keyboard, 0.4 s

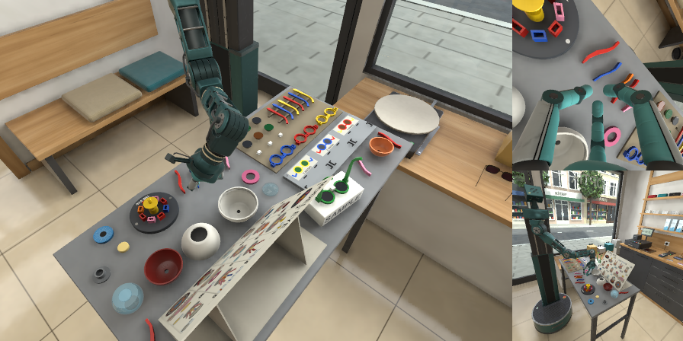R -157 683 568, -29 89 36, 52 -17 84, 20, tips 0 -18 152, 16 9 153, -16 9 152. Base. Camera 759, 1 75 66, 100 -1 0

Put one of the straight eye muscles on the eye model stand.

> d32 f26 w59 i14 q12 j8
